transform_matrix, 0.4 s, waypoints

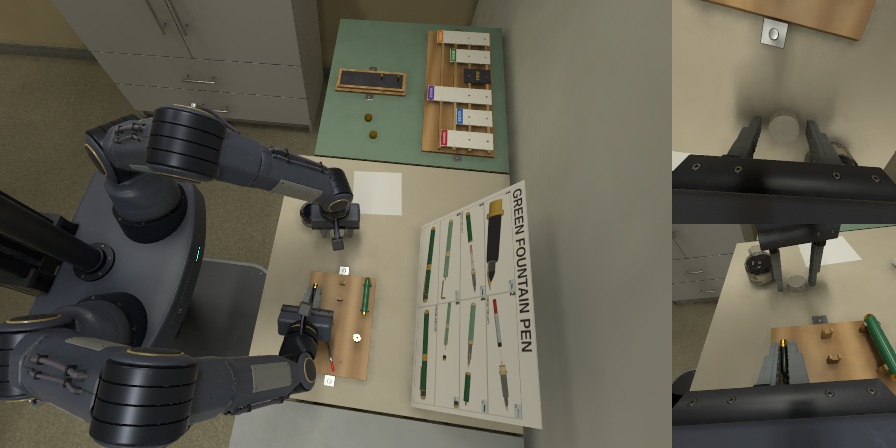R 461 13 35, -1 82 -58, 100 1 0, 9. L 491 179 13, 0 0 -100, -99 -13 0, 54. Base. Camera 575 -185 895, -9 40 -91, 99 14 -4
right matrix: 0.001 1.000 -0.007 0.461 0.575 0.005 0.818 0.013 0.818 -0.004 -0.575 0.035; gripper: 0.009
left matrix: 0.130 -0.991 -0.002 0.491 -0.991 -0.130 0.002 0.179 -0.002 0.001 -1.000 0.013; gripper: 0.054
base: 0.000 0.000 0.000

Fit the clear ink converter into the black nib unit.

right matrix: -0.013 1.000 -0.008 0.460 0.579 0.014 0.815 0.011 0.815 0.006 -0.579 0.059; gripper: 0.007
left matrix: 0.130 -0.991 -0.002 0.492 -0.991 -0.130 0.002 0.176 -0.003 0.002 -1.000 0.038; gripper: 0.022
